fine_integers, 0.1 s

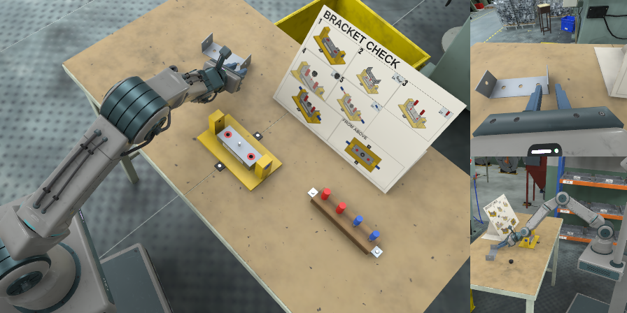R 735 346 36, 75 40 -53, 47 -88 0, 26. Base. Camera 342 -366 1013, 23 41 -88, 89 -45 2
73493,34550,3631,-24823,-6127,-13781,2627,0,0,0

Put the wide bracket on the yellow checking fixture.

73800,34705,3378,-24817,-6114,-13802,2627,-4,0,1
